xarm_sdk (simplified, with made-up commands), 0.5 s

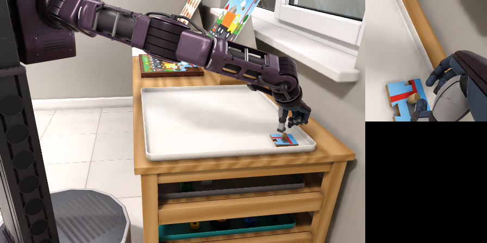R 410 -635 779, 0 0 -100, 100 1 0, 12, tips 14 22 91, 14 57 92, 6 36 63, -9 34 56, -18 33 50. Base. Camera -319 -987 1161, 63 65 -43, 72 -69 2
arm.set_servo_cartesian([410.2, -634.5, 778.6, -180.0, 0.0, 90.4])
arm.set_gripper_position(125)
arm.move_thumb(14.1, 22.1, 90.7)
arm.move_index(14.2, 56.8, 91.7)
arm.move_middle(5.5, 36.4, 62.6)
arm.move_ring(-8.7, 33.9, 55.6)
arm.move_little(-18.0, 32.5, 49.9)
base.move(0.0, 0.0, 0.0)

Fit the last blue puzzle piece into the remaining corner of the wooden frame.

arm.set_servo_cartesian([410.7, -635.1, 755.2, -179.9, 0.0, 90.4])
arm.set_gripper_position(55)
arm.move_thumb(14.7, 26.7, 90.6)
arm.move_index(15.2, 51.7, 91.7)
arm.move_middle(4.5, 36.4, 62.6)
arm.move_ring(-7.7, 33.9, 55.6)
arm.move_little(-17.3, 32.4, 49.8)
base.move(0.0, 0.1, 0.0)
